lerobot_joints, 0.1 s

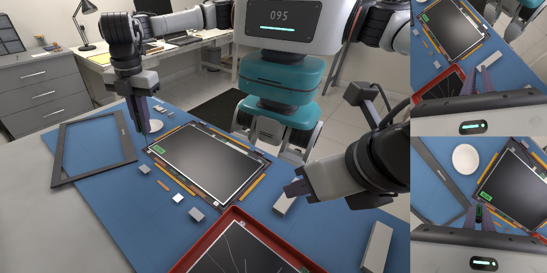R joints 82 38 -74 88 -97 101 29, 514 -213 104, 0 -1 -100, -32 95 -1, 13. L joints 82 41 -75 69 -69 101 -96, 493 212 119, -30 -40 -87, -80 60 0, 16. Torso joints 357. Base. Camera 793 226 443, -63 -48 -61, -59 80 -2
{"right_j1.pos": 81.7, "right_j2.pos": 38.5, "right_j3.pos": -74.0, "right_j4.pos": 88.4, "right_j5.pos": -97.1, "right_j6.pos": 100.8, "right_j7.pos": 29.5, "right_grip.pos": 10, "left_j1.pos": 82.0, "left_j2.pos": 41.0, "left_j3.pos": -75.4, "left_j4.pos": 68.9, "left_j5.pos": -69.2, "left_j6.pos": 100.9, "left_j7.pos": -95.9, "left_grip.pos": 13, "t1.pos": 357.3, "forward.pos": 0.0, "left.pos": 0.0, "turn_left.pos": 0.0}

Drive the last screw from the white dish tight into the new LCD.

{"right_j1.pos": 82.2, "right_j2.pos": 38.7, "right_j3.pos": -74.6, "right_j4.pos": 88.0, "right_j5.pos": -96.4, "right_j6.pos": 100.2, "right_j7.pos": 1.5, "right_grip.pos": 0, "left_j1.pos": 82.0, "left_j2.pos": 41.0, "left_j3.pos": -75.4, "left_j4.pos": 68.8, "left_j5.pos": -69.2, "left_j6.pos": 100.9, "left_j7.pos": -95.9, "left_grip.pos": 13, "t1.pos": 357.3, "forward.pos": 0.0, "left.pos": 0.0, "turn_left.pos": 0.0}
